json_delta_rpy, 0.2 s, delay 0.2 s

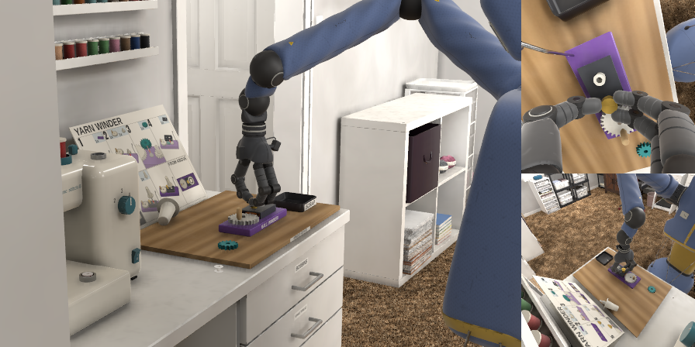R 773 23 850, 0 0 -100, -98 20 0, 14, tips 0 -21 158, 15 17 159, -15 16 159. Camera -576 1587 1426, 63 -74 -23, -76 -65 0

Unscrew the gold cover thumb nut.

{"arm": {"position": {"x": -0.1, "y": 0.2, "z": 0.3}, "rotation": {"roll": 0.2, "pitch": 0.3, "yaw": 22.6}, "grip": 0.00}}
